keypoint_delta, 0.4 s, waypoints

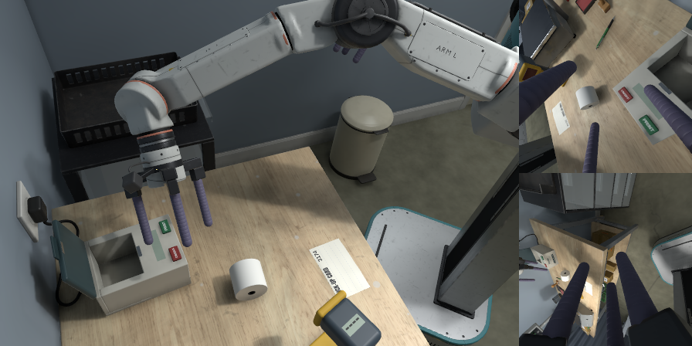R 250 615 935, -42 84 -34, 13 43 89, 49. L -111 666 419, 26 71 -65, -94 34 -1, 116. Camera 1694, 4 76 65, 100 -5 0

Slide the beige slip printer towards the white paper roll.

R500500500 L460511473484524551491549543
